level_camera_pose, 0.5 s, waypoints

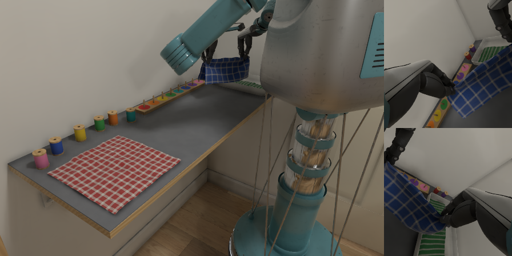R 236 292 1243, 0 100 8, -53 -6 84, 0, tips 15 38 125, 21 51 126, 4 51 127. L 72 292 1151, 0 100 8, 50 7 -86, 0, tips 14 -39 125, 22 -50 126, 6 -50 125. Base. Camera 461, 1 47 88, 100 -3 0
R559573561500600508447494584000t500500500i500500500m500500500 L518573538500600508550507414000t500500500i500500500m500500500 B500500500

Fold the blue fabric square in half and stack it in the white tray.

R567573565502599513461489591000t505539479i497476487m501484491 L522573551501599513534512407000t506460478i496526487m499512493
